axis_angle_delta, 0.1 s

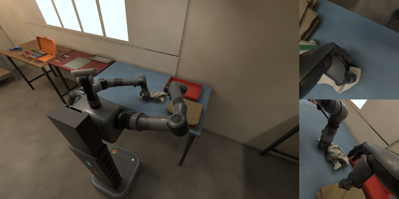R 517 -323 192, 13 12 -98, 72 67 18, 72, tips 17 3 123, 28 91 124, 6 91 124, -17 91 121. L 554 -61 29, 13 40 -91, 27 87 42, 34, tips 17 -21 123, 26 -71 125, 6 -71 124, -15 -70 121. Base. Camera -324 -508 965, 66 28 -70, 40 -92 1

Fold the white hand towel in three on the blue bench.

right gripper: 7.2; thumb: 0.0 0.0 0.0; index: 0.0 0.0 0.0; middle: 0.0 0.0 0.0; ring: 0.0 0.0 0.0
left position: 0.0 0.0 0.0; gripper: 2.7; thumb: 0.0 -0.4 0.0; index: 0.0 0.4 0.0; middle: 0.0 0.5 0.0; ring: 0.1 0.6 0.0
base: 0.0 0.0 0.0
